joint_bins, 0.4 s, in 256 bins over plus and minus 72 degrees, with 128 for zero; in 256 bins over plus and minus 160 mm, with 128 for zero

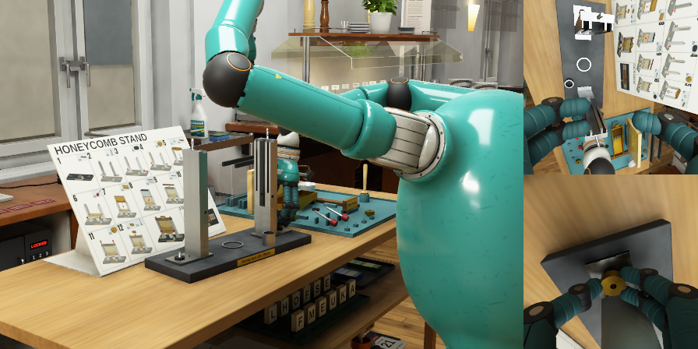R joints 111 17 -91 70 -70 65 79, 461 148 54, -3 21 -98, -99 12 5, 17, tips 0 -17 144, 12 18 146, -12 17 146. L joints 105 88 -47 104 -75 110 53, 428 321 364, 31 -1 -95, 94 12 31, 38, tips 0 28 129, 12 -27 131, -12 -27 131. Torso joints 470. Base. Camera -744 1210 480, 75 -63 -19, -64 -77 0

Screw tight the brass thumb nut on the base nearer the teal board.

131 128 124 128 132 126 151 48 128 124 128 128 133 129 128 132 129 128 128 128 128 128 128 128 77 128 128 128 128 128 128 128 128 128 128 128 128 128
